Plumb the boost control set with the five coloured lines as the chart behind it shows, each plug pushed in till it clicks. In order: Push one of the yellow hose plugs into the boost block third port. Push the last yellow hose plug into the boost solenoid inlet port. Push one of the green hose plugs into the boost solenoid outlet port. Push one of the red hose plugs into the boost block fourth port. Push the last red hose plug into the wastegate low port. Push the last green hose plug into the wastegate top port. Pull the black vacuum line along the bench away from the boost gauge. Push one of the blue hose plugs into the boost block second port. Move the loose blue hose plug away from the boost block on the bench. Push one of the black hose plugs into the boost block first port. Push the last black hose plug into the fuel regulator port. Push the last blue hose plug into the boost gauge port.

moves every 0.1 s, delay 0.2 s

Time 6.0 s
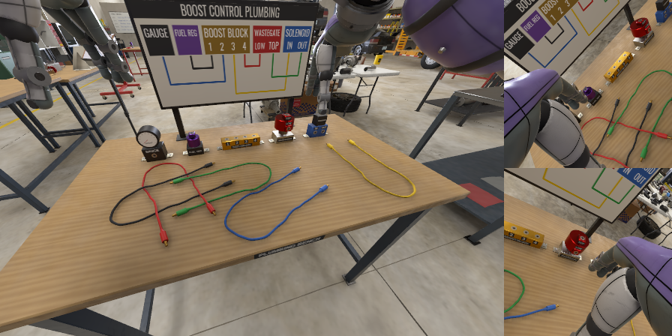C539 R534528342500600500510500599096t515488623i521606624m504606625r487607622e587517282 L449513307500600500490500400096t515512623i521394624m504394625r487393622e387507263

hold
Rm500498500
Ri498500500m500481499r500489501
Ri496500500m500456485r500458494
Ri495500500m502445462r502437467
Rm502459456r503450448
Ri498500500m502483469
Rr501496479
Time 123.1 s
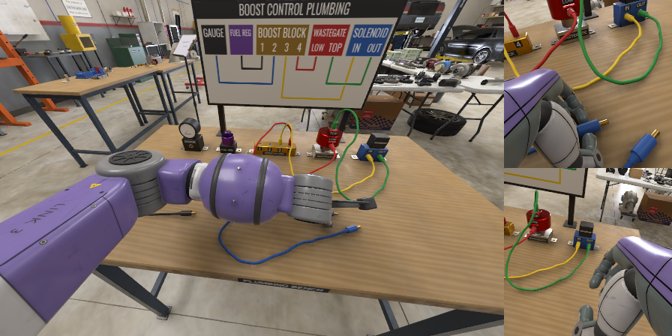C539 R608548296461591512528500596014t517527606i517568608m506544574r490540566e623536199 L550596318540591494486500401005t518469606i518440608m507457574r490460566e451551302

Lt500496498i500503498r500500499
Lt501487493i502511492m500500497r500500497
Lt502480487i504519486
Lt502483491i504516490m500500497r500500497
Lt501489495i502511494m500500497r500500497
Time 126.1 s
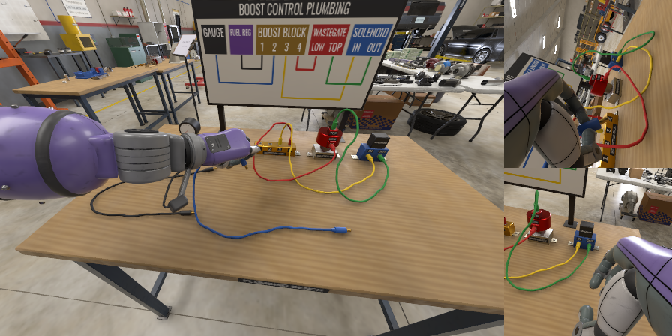C539 R608548296461591512528500596014t517527606i517568608m506544574r490540566e623536199 L490563342521564573407535496001t519465605i519443607m507455563r489457556e391523276

L500514549522518512500
L503514549521518511500t501482489i504518487
L507514546519516510500t501484491i504517489
L511513540516513508500
L517511533511509505500t500486492i503515490
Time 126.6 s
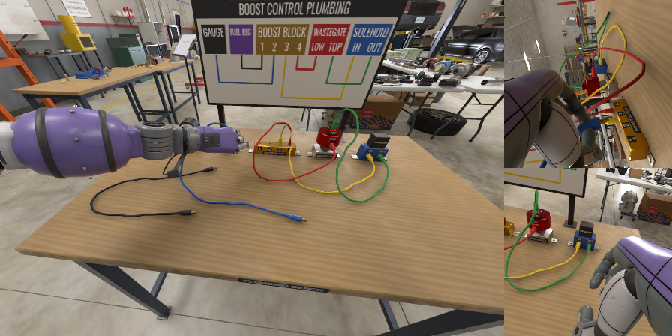C539 R608547296461591512529500596014t517527606i517568608m506544574r490540566e623536199 L489568366535541584407512534001t519465605i519443607m507455563r489457556e401530286

L523510525505503503500t500488494i503513492m500500499
L528508521502500501500t500486492i503515490
L530506519t501483490i504517488
L529504518t501481488i504519486
L528502518t502477486i505522485m500500501
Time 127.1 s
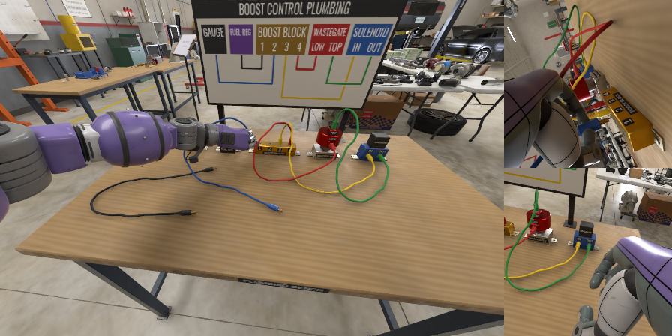C539 R608547296461591512529500596014t517527606i517568608m506544574r490540566e623536199 L501573381542532585411500545001t519465605i519443607m507455562r489457556e418536297

L526502517t502479487i505521486
L523503515t501483490i504518489
L519503513t501483490i504517489m500500499
L515504511t500488494i503513493r500499499
L512503509t500490495i502511494
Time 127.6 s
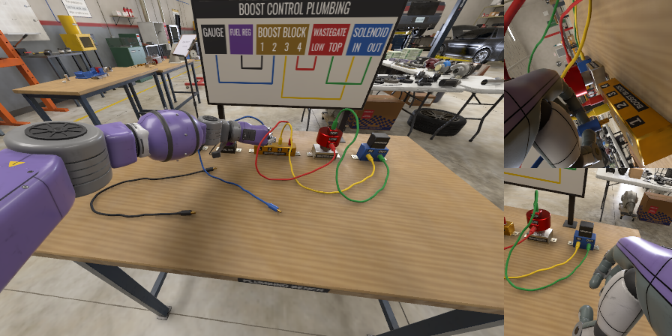C539 R608547296461591512528500596014t517527606i517568608m506544574r490540566e623536199 L515575390542532585410500544001t519465605i518443608m507455563r489457556e435539302

L508502506
L504501503m500500501
hold
hold
hold
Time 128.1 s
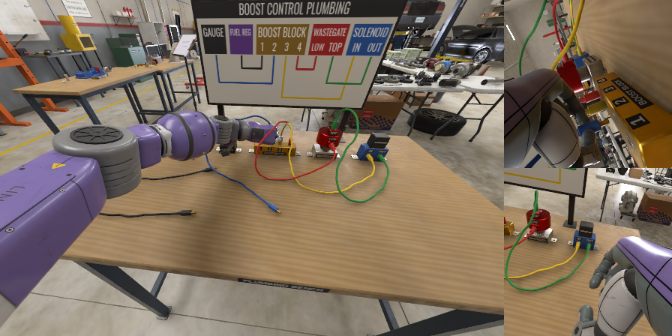C539 R608547296461591512528500596014t517527606i517568608m506544574r490540566e623536199 L520576394542532585410500544002t519465606i518443608m507455562r489456555e442541303

hold
hold
L499502500500500501500
L498504501499500501500
L498504501499500501500
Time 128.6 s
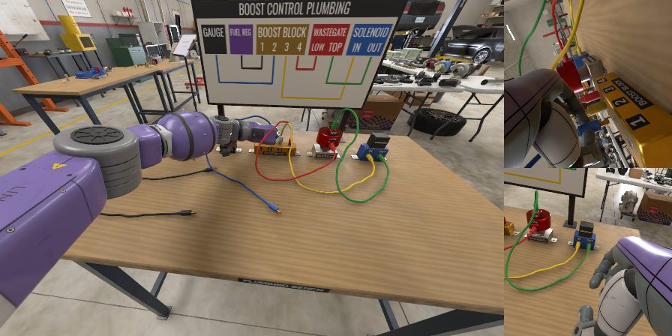C539 R608547296461591512528500596014t517527606i517568608m506544574r490540566e623536199 L520576394542532585410500544002t519465606i518443608m507455563r489456555e442541303

L499505500
L499504500
L499502499
L498502499r500501501
Lt501488494i503513492
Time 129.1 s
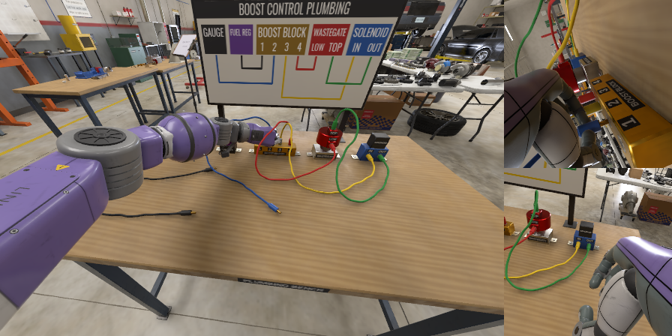C539 R608547296461591512528500596014t517527606i517568608m506544574r490540566e623536199 L519578394541533585410499544002t518465606i518443608m507455563r489456555e442541303

L499502500
L500502500t501486493i503515491
Lt502483491i504517489
Lt502481489i504519487
L500502501t502479487i505521485
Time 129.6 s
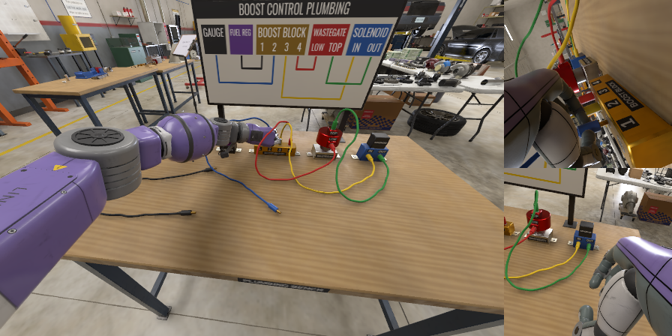C539 R608547296461591512528500596014t517527606i517568608m506544574r490540566e623536199 L519578394541533585410499544001t518465606i518443608m507455563r489457556e442541303

Lt502477485i505522483
hold
L500501500t502479487i505520485
Lt502478485i505522483
Lt503479487i505521485
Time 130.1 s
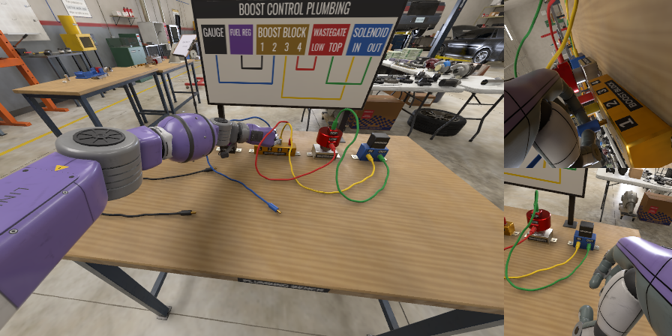C539 R608547296461591512528500596014t517527606i517568608m506544574r490540566e623536199 L519579394541533585410499544001t518465606i518443608m507455563r489457556e442541303

Li505521484
Lt502478485i505522483
L501501500499500501500
L501501501497500502500
L501502501497501502500
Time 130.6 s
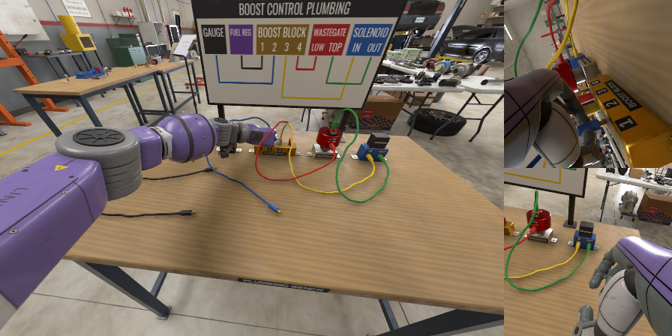C539 R608547296461591512528500596014t517527606i517568608m506544574r490540566e623536199 L519579394541535584410499544001t518465606i519443608m507455563r489457556e442541303

L500505501
L499507501500500501500t503480487i505521485
L498508501t503478486i505522483
L498509501
L498510501
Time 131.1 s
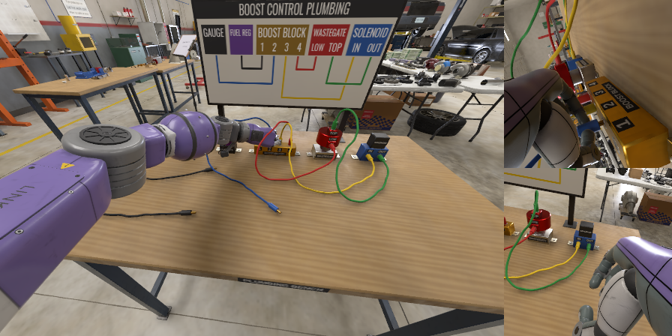C539 R608547296461591512528500596014t517527606i517568608m506544574r490540566e623536199 L519580394541537584411498545001t518465606i518443608m507455563r489457556e444541304

L498512501
L498514501
L498515502
L498511502
hold
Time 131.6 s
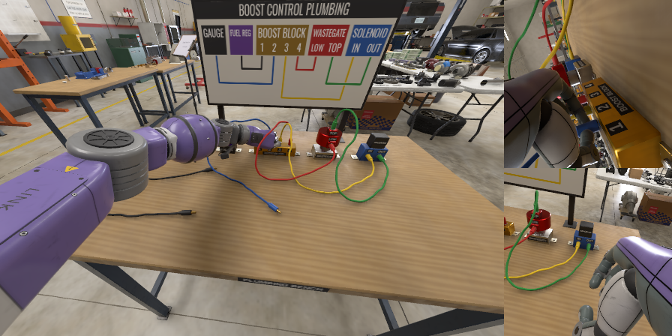C539 R608547296461591512528500596014t517527606i517568608m506544574r490540566e623536199 L519582394541537583411499545001t517464605i518443608m507455563r489457556e445542304

hold
L499507501t502485491i503516490
L499504501t501496498i501504498
L499504501t500501500i500499500
L499504501t500502500
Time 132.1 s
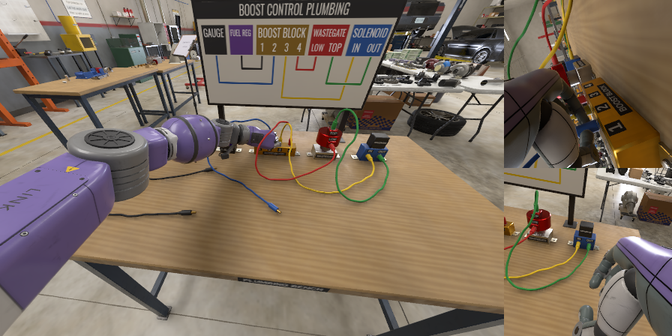C539 R608547296461591512528500596014t517527606i517568608m506544574r490540566e623536199 L519582394541537583411498545002t517465605i519442608m507455563r489457556e445542304

L499502500t500502500i499499500
L499500498t500503501i499499500
L497498495t500507500i499493499m500501503r500501502
L495497492t500507502i499491499m500501506r500501505
L491495487t500504500i499494499r501501505
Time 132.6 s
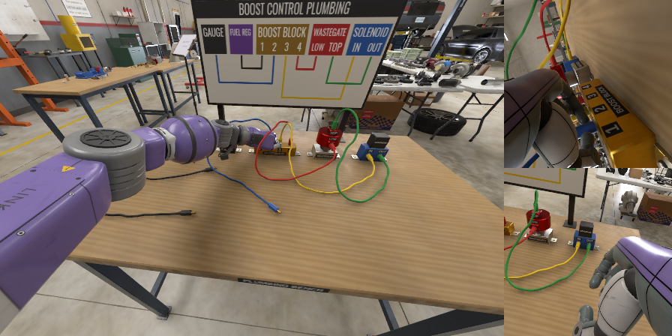C539 R608547296461591512528500596014t517527606i517568608m506544574r490540566e623536199 L518582393541537584410498544008t516469606i518438608m507455563r489457556e442542303

L487494482t501501500i500498500m499500506r501501506
L480492480m499500505r500501505
L474491481m500501505r500501504
L469488481
L468486481r500500501
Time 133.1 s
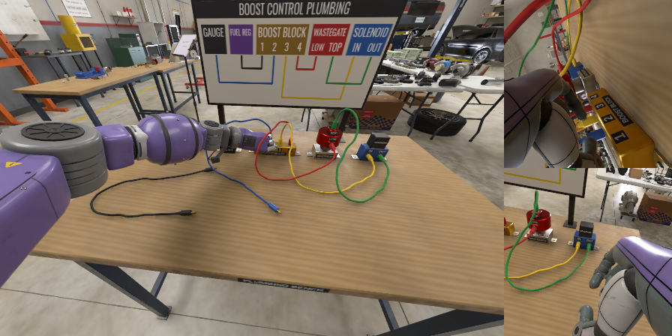C539 R608547296461591512528500596014t517527606i517568608m506544574r490540566e623536199 L509578384540537584410498544014t517473606i517432608m506456573r490459565e425537300

L468480478r500500501
L468476473498500500500
L474478466495498499500
L482484459490495499500
L493493451484492498500
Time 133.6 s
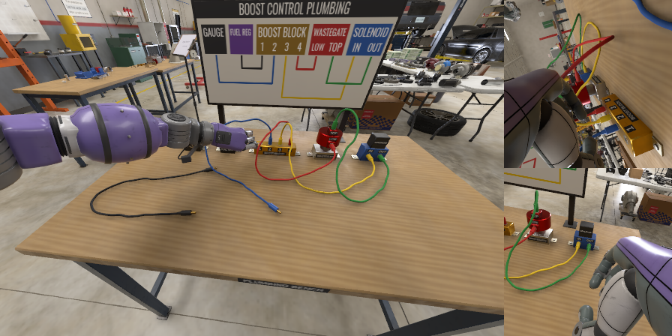C539 R608547296461591512528500596014t517527606i517568608m506544574r490540566e623536199 L493568370539539583410500543014t517473606i517432608m507457574r490460566e405526289

L501501445479489497500
L505507444475487497500
L507510446474487497500
L510512451473487497500
L511513455473486497500
